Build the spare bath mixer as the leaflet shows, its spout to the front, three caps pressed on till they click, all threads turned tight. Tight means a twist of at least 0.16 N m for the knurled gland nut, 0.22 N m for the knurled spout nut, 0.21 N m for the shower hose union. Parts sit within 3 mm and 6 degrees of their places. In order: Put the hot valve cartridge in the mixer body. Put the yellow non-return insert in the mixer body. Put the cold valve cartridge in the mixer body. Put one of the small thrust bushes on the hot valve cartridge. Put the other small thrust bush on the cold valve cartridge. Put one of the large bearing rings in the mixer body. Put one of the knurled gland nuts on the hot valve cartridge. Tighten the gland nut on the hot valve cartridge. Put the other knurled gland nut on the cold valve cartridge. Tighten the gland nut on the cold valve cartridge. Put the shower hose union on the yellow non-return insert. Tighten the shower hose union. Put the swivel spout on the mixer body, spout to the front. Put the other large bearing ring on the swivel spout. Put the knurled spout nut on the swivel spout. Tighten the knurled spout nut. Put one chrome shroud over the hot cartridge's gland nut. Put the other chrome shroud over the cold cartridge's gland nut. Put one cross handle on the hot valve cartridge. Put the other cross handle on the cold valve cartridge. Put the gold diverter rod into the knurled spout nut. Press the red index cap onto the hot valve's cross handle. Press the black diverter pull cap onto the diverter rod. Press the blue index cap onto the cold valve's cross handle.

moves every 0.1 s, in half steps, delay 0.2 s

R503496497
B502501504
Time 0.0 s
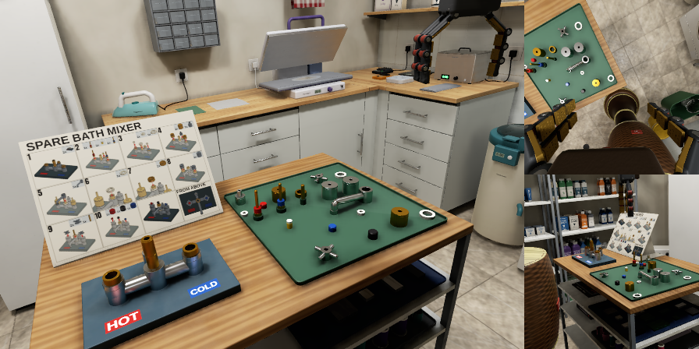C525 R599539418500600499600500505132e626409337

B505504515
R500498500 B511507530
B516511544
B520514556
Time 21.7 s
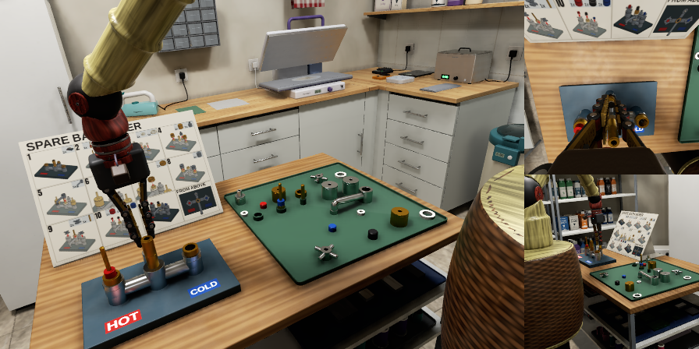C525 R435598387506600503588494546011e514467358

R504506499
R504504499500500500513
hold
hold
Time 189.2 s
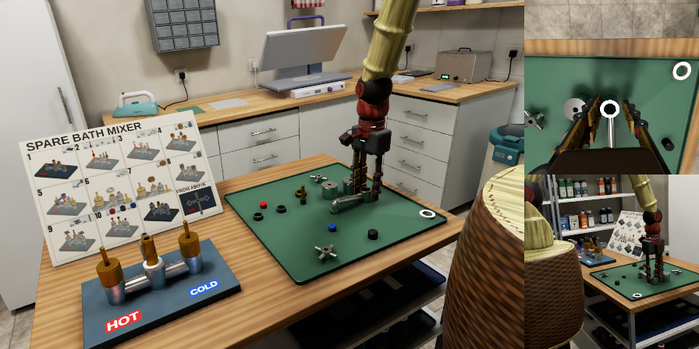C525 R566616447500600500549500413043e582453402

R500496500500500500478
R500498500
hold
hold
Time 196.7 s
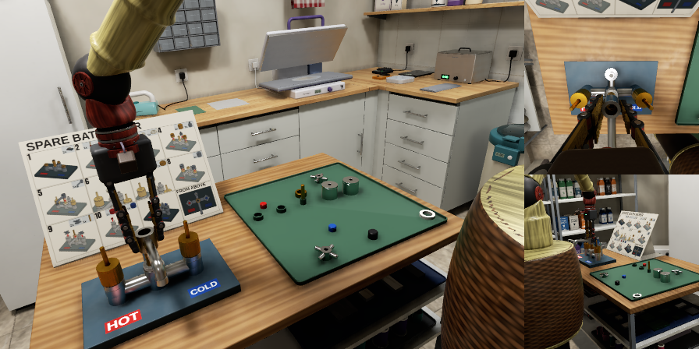C525 R442591374504600495587499550033e521457353

R504506499
R504504499
R504502499
R504500499
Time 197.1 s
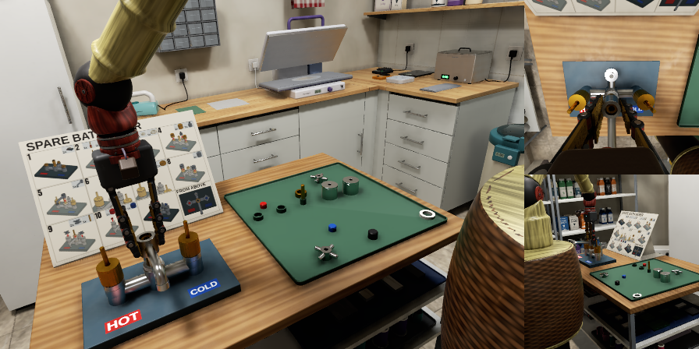C525 R442593374504600495587499550033e520459353

R504504499
R504508499
R502496500
hold
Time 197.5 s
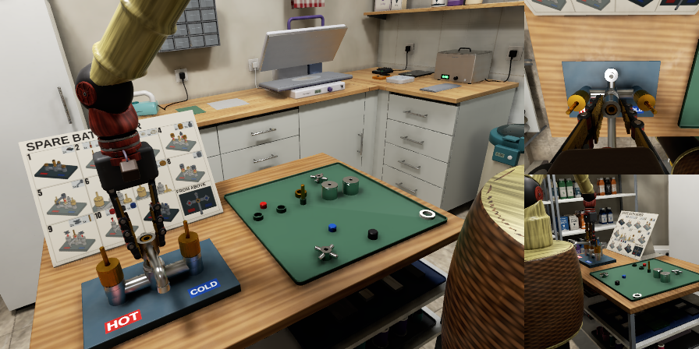C525 R442594374503600495587499550034e520459353

hold
hold
hold
hold
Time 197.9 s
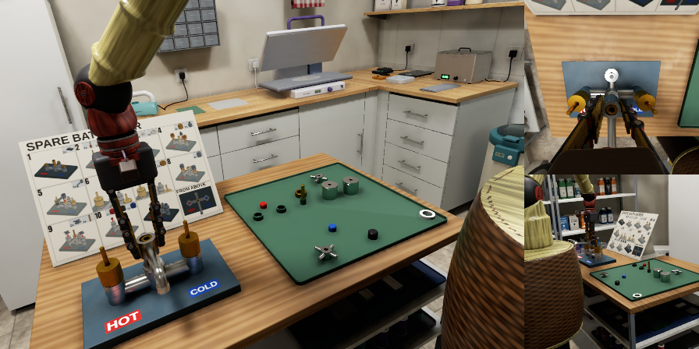C525 R442594374504600495587499550034e520459353

hold
R506494499
R506494501498500500500
hold
R504496499
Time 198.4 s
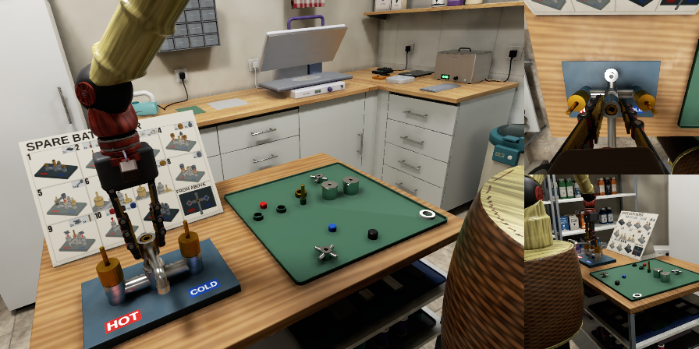C525 R442594374503600495587500550034e520459353

R502498500
R502500500
R504502499
R504502499
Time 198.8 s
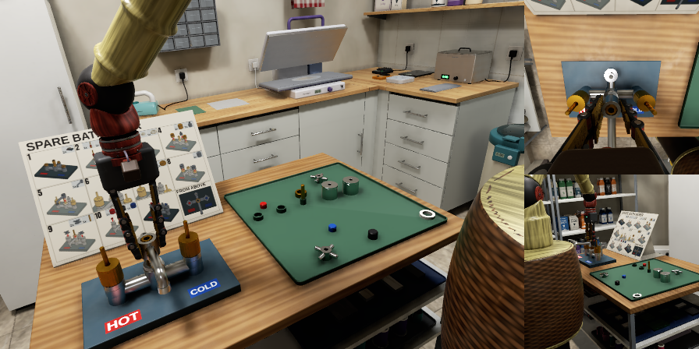C525 R442594375503600495587500550034e520459353

R504504499
R504504499
R504504499
R504504499
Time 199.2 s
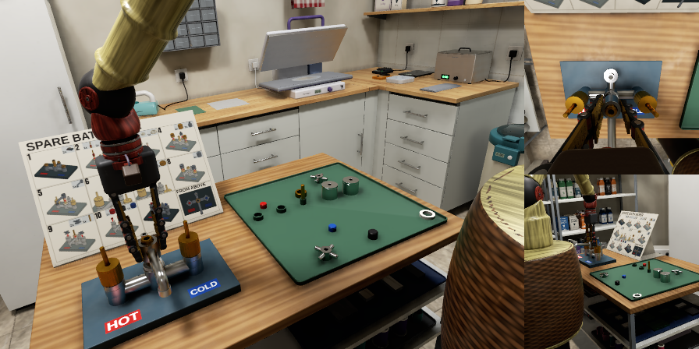C525 R442596375503600495587500550034e519460354

R504504499
R504506499
R504504499
R504504499500500500512
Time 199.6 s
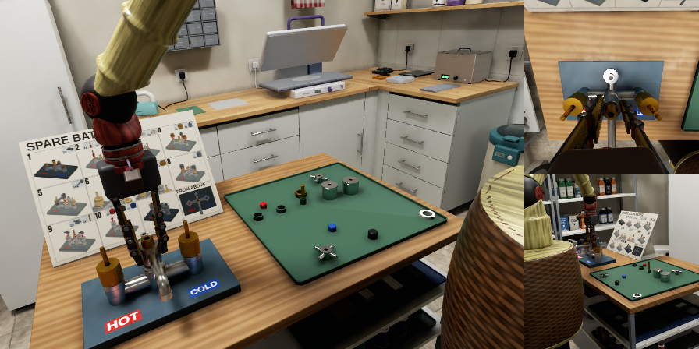C525 R442598375503600495587500550034e519461354

hold
hold
hold
R502498500
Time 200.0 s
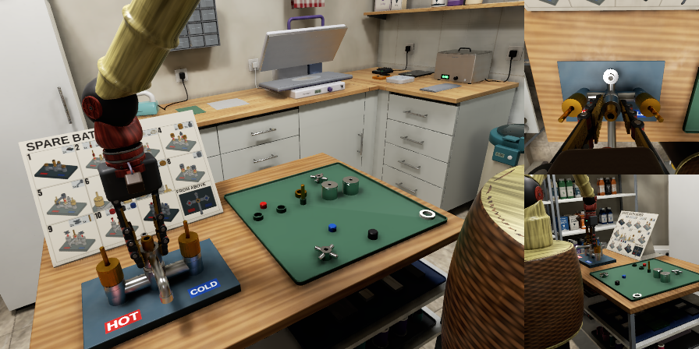C525 R442599374503600495587500550036e519462354

hold
hold
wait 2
R504478499
R504456499500500500503
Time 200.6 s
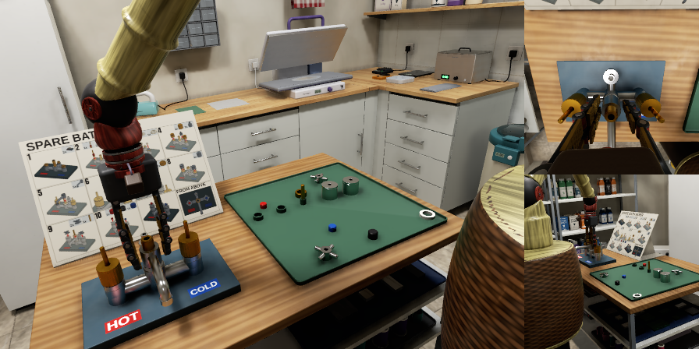C525 R442599375503600495587500550046e518462354

R506426501500502500500
R517410504500504500500
R540414511500510500500
R564434520502518500500
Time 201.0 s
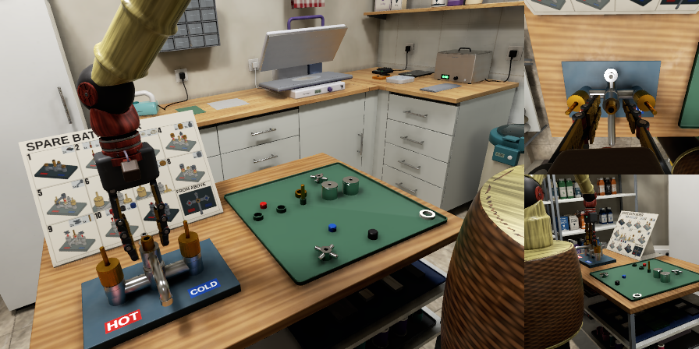C525 R443589375503600495587500549046e523454353

R591464530501524498500
R605484535501528498500
R612504537501530498500
R609512536501530498500
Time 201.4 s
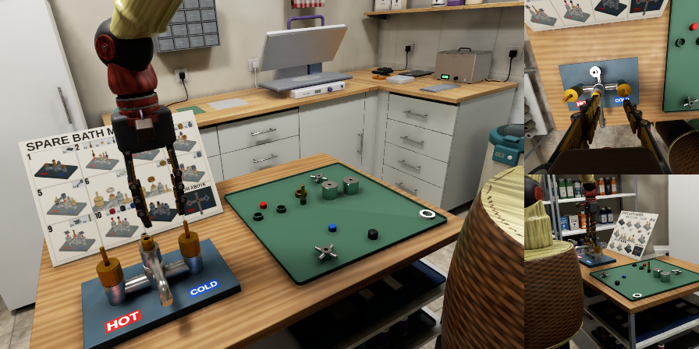C525 R457578379502600495593499537049e535442354

R611518533501530498500
R611518533501530498500
R611518535501530498500
R609518536501530498500
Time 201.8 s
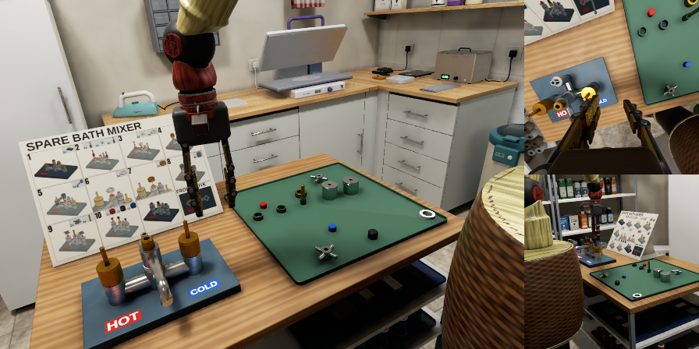C525 R480581386502600496599499515049e546436357

R611520535501530498500
R611520535503530497500
R611518535504530499500
R611518535502530500500
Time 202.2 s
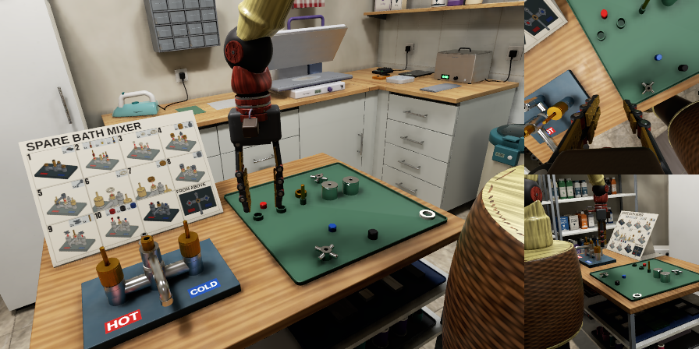C525 R503586394502600496600498493049e556433362

R609518536501530498500
R609518536501530498500
R609518536503530497500
R611520535503530497500
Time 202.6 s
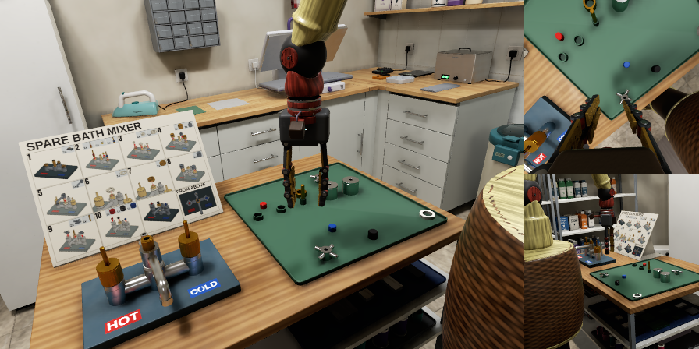C525 R525590401501600497596498472049e566431367

R611520535504530499500
R612518537502530500500
R611518535501530498500
R610518537501530498500
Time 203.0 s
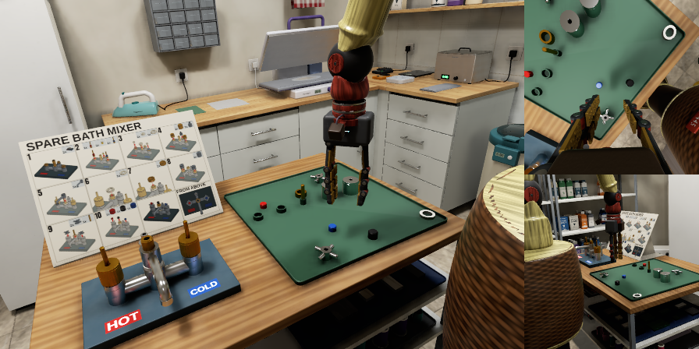C525 R548595408500600498587499451049e576431373

R609520536503530497500
R610520537503530497500
R611520535501530498500
R609520536502530500500
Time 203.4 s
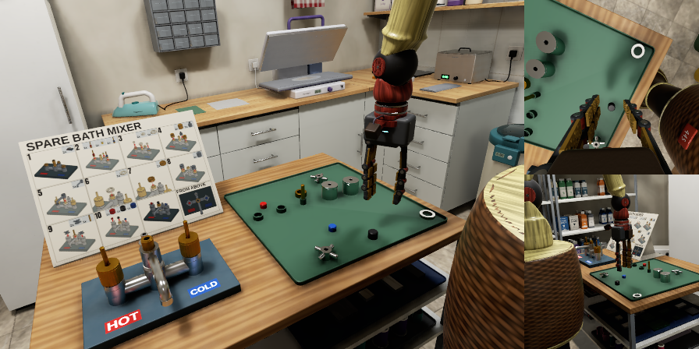C525 R570599415500600498575499433049e587434380

R598520532503528497500
R583520528503522497500
R556518519501516498500
R534514512501510498500
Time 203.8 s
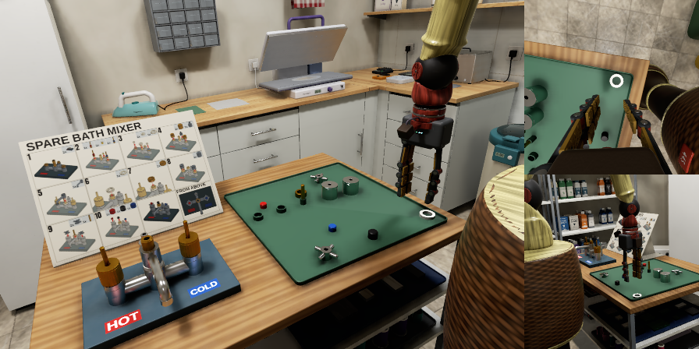C525 R592604422499600499559500419049e599437387

R515506505
hold
R500496498
hold
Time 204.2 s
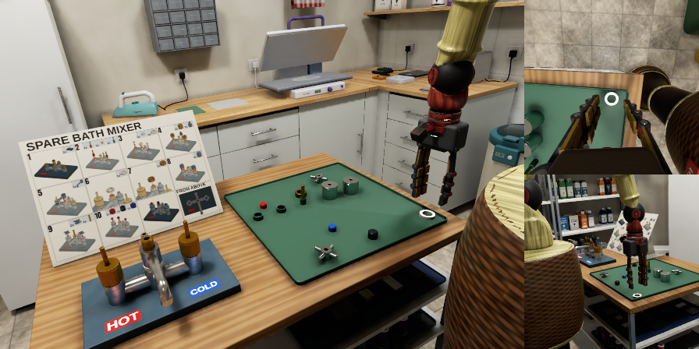C525 R598607424500600499554500416049e602439389

hold
hold
hold
R500498498
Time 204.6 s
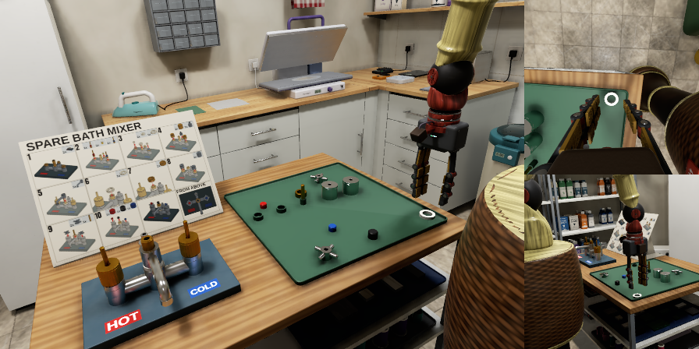C525 R598607424500600500554500416049e601439389

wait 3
R499510496
R499524494
R499538494
R500542498
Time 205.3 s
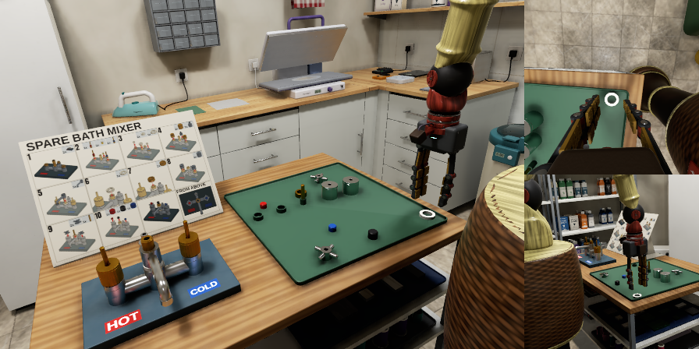C525 R598610423500600500554499416049e601441391

R500536498
R500522498500500500473
R501510498
hold
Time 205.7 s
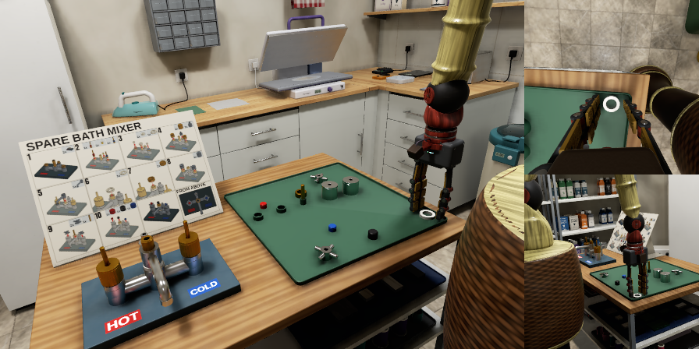C525 R597618424500600499554499416049e600447396

hold
R500498498
hold
hold
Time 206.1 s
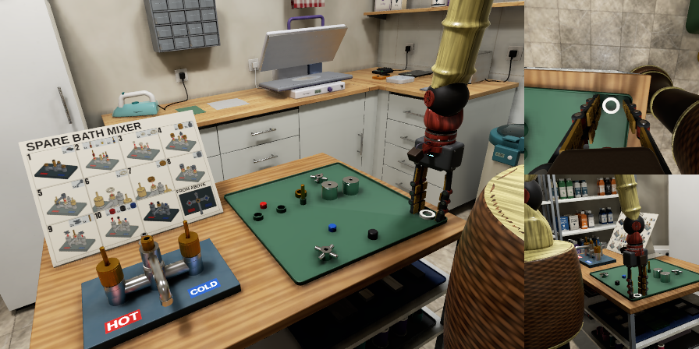C525 R598618423500600499554499416040e600448397

hold
hold
R500486498
R497474497
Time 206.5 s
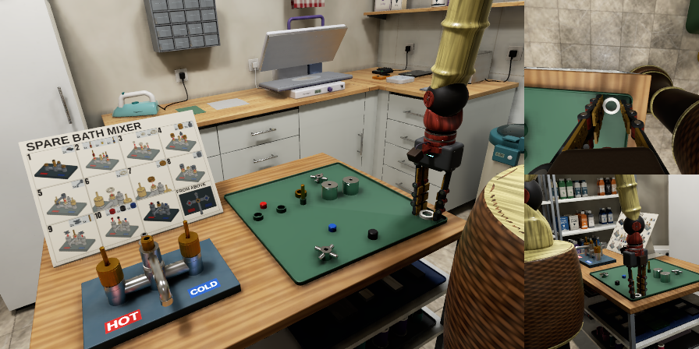C525 R598618423500600499554499416033e600448397

R477464491500494500500
R454462480500486500500
R426462473500480500500
R406464467500474502500
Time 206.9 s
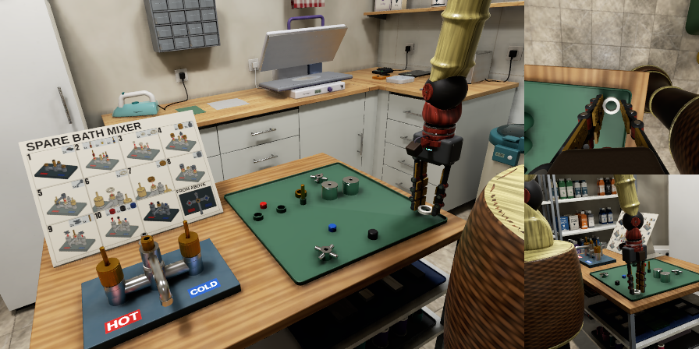C525 R593613422501600500558499419033e597443392

R397468465499472502500
R395470464499472502500
R395472464499472502500
R397470463499470502500
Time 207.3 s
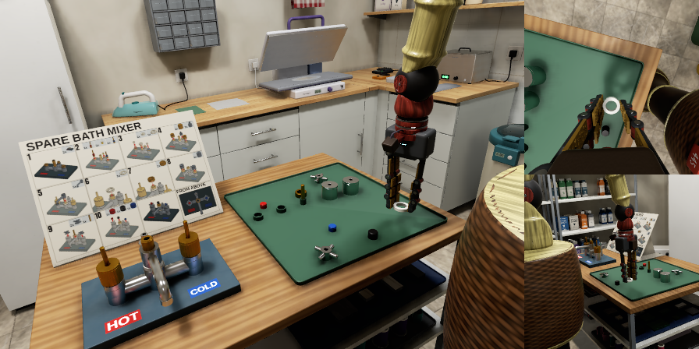C525 R573606416501600500572499431033e585438384

R397470465499470502500
R395472465499472502500
R395472465499472502500
R395472464497472503500
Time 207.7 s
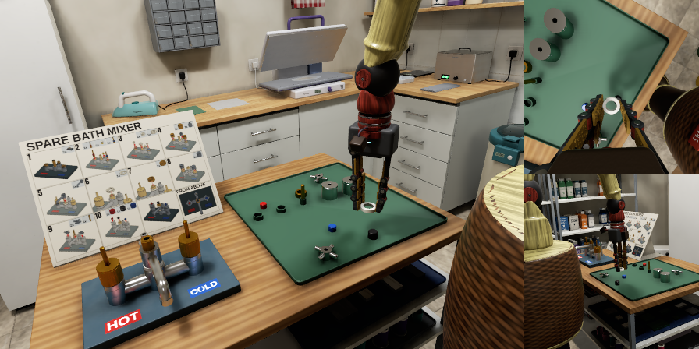C525 R551601409502600500585499448033e573435375

R397472463497470503500
R397472465499470502500
R397472465499472502500
R397472465499472502500
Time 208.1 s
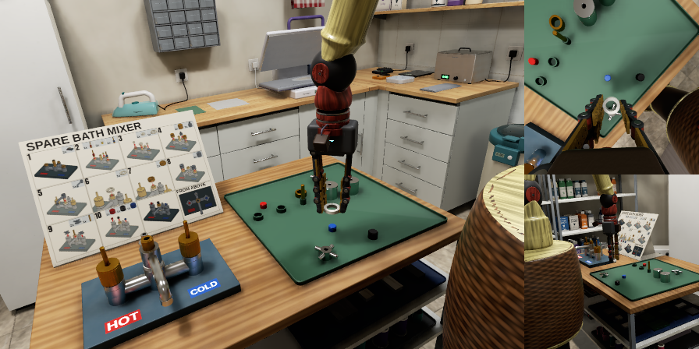C525 R529595402502600500594499467033e564433367

R397472465499472502500
R397470465499470502500
R397470465499470502500
R397472465499472502500
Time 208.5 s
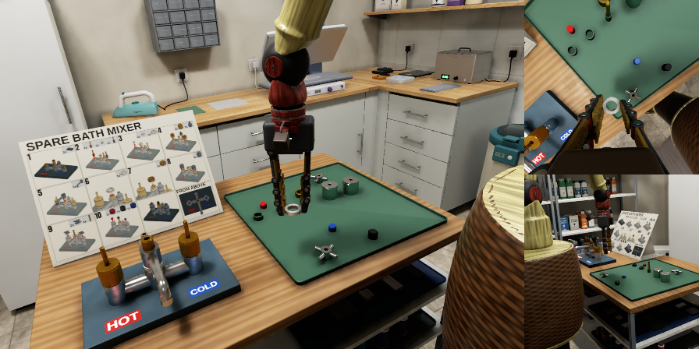C525 R507590395501600501599499487033e555434361

R395472465499472502500
R397470465499470502500
R397470467499470502500
R399470466499472502500
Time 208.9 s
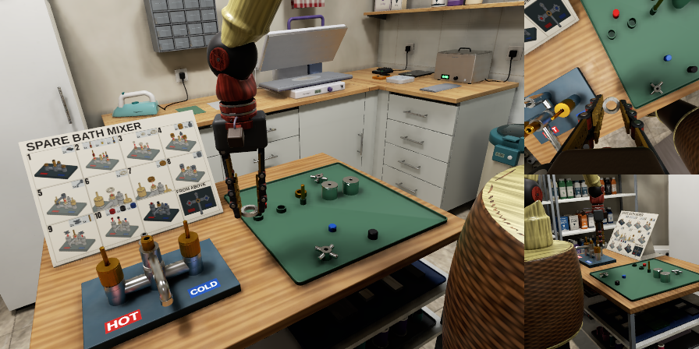C525 R484585388501600500600499508033e547436357

R397472465499472502500
R397474465499472502500
R399482465498472500500
R401490466500472500500
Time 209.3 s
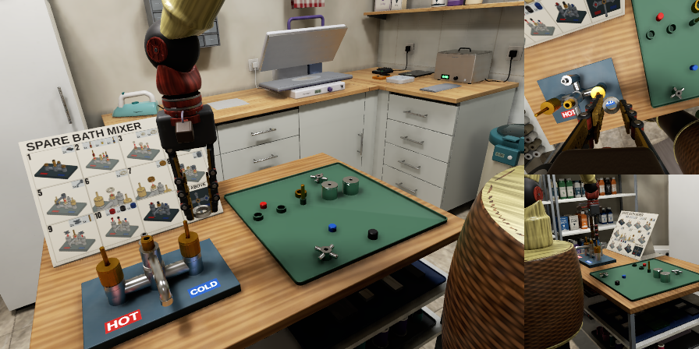C525 R462580381501600500596499528033e537441353

R415508471500476502500
R435522477501480504500
R466530486
R488524495499496502500
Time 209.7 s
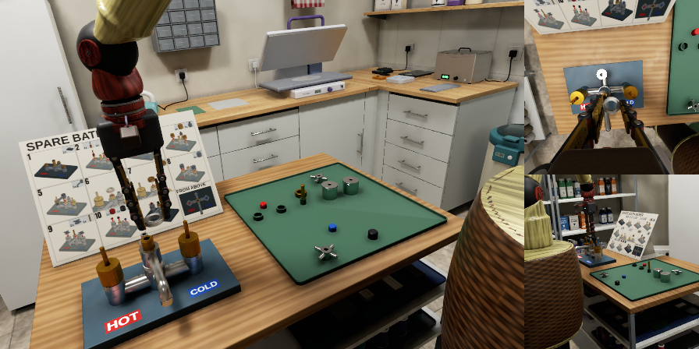C525 R444581375502600500589498545033e526450351

R502512500
hold
hold
hold
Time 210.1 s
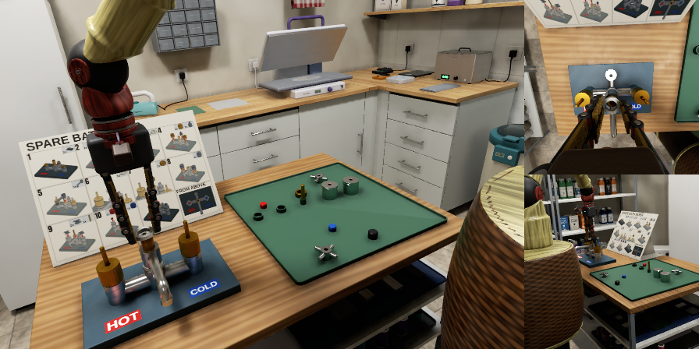C525 R442585374501600499589500547033e524453351

hold
hold
R504496501
R506494501
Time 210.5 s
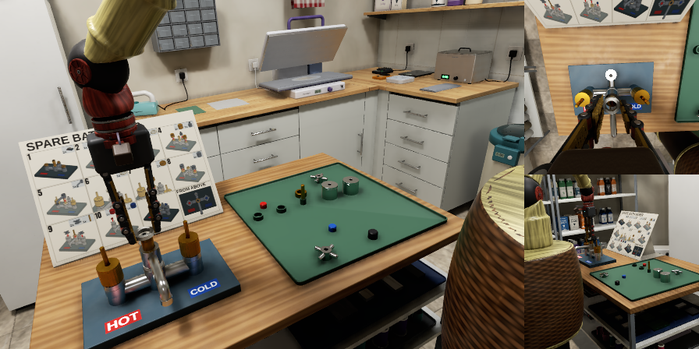C525 R442585374501600499589499546033e523453351

hold
hold
hold
hold
